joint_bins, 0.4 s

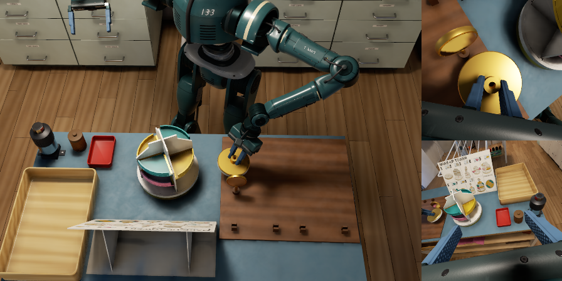R joints 79 106 -51 140 -67 49 3, 358 -260 406, 66 51 -56, 60 -80 -2, 110. L joints 66 90 -95 131 -122 45 39, 356 324 95, 38 -17 -91, -22 -97 9, 25. Torso joints 487. Base. Camera 1139 787 1527, -46 -33 -82, -56 83 -2

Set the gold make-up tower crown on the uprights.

128 128 128 128 128 128 128 255 142 132 151 131 197 113 117 3 128 128 128 128
